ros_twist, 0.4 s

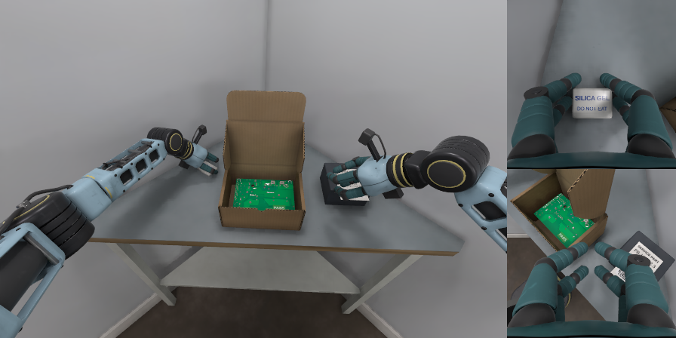R 496 -173 186, 46 48 -74, 72 -70 0, 8, tips 19 -12 131, 19 12 131, -19 12 131, -19 -12 131. L 693 187 25, 48 -31 -82, -54 -84 0, 23, tips 19 18 131, 19 -21 131, -19 -36 131, -19 39 131. Base. Head 3 47. Camera 133 4 602, 68 4 -73, 5 -100 0

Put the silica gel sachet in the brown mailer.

right_twist: {linear: {x: 0.000, y: 0.000, z: 0.000}, angular: {x: 0.00, y: 0.00, z: 0.00}}
right_gripper: {position: 0.008}
right_thumb: {thumb_x: 0.000, thumb_y: 0.000, thumb_z: 0.000}
right_index: {index_x: 0.000, index_y: 0.000, index_z: 0.000}
right_middle: {middle_x: 0.000, middle_y: 0.000, middle_z: 0.000}
right_ring: {ring_x: 0.000, ring_y: 0.000, ring_z: 0.000}
left_twist: {linear: {x: 0.000, y: 0.000, z: 0.000}, angular: {x: 0.00, y: 0.00, z: 0.00}}
left_gripper: {position: 0.008}
left_thumb: {thumb_x: 0.000, thumb_y: -0.015, thumb_z: 0.000}
left_index: {index_x: 0.000, index_y: 0.014, index_z: 0.000}
left_middle: {middle_x: 0.000, middle_y: -0.006, middle_z: 0.002}
left_ring: {ring_x: 0.000, ring_y: 0.000, ring_z: 0.000}
cmd_vel: {linear: {x: 0.000, y: 0.000}, angular: {z: 0.000}}
head: {pan: 0.00, tilt: 0.00}
